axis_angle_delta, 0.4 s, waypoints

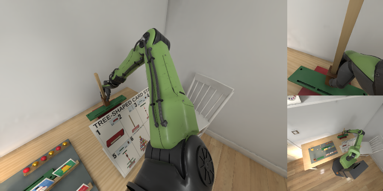R 586 -392 131, 8 33 -94, 97 -24 0, 31, tips 15 23 124, 24 68 125, 6 69 125, -10 43 56. Base. Head -60 39. Camera 92 -75 572, 39 -68 -63, -87 -50 0

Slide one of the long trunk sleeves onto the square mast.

position: -0.1 0.1 -0.2; rotation: 0.84 -0.12 0.53 0.2; gripper: 3.3; thumb: 0.0 -0.2 0.0; index: 0.0 0.2 0.0; middle: 0.0 0.2 0.0; ring: 0.0 -0.1 0.0
base: 0.0 0.0 0.0
head: 0.1 0.0
